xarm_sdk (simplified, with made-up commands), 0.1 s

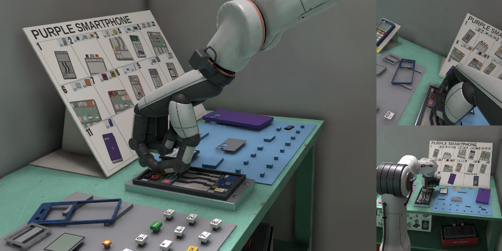R 682 45 784, 3 19 -98, 100 -10 2, 0, tips 25 57 155, 27 75 158, 9 62 105, -14 57 94, -31 55 85. Base. Camera 281 654 1098, 47 -83 -30, -88 -47 -5
arm.set_servo_cartesian([681.8, 44.8, 784.1, 179.1, -11.0, 84.6])
arm.set_gripper_position(0)
arm.move_thumb(24.6, 56.5, 155.0)
arm.move_index(26.7, 75.5, 157.6)
arm.move_middle(8.9, 61.7, 105.1)
arm.move_ring(-14.3, 57.2, 94.1)
arm.move_little(-30.5, 55.4, 85.0)
base.move(0.0, 0.0, 0.0)

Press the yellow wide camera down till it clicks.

arm.set_servo_cartesian([681.5, 44.3, 779.1, 179.0, -11.0, 84.6])
arm.move_thumb(25.1, 62.1, 151.9)
arm.move_index(27.2, 69.1, 153.5)
arm.move_middle(8.8, 61.8, 103.8)
arm.move_ring(-14.3, 57.2, 92.1)
arm.move_little(-29.5, 55.9, 83.0)
